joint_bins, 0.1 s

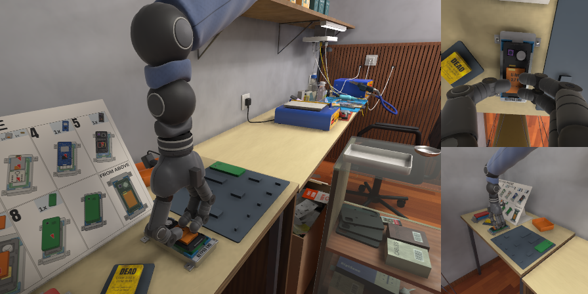R joints 93 -1 -116 106 -64 -5 -88, 553 183 812, 0 1 -100, 23 -97 0, 12, tips 0 -18 158, 15 17 160, -15 17 160. Torso joints 743. Camera 208 387 1150, 69 -62 -37, -67 -74 -2

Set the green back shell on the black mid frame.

128 128 128 128 128 128 128 20 128 128 128 128 128 128 128 128 128 128
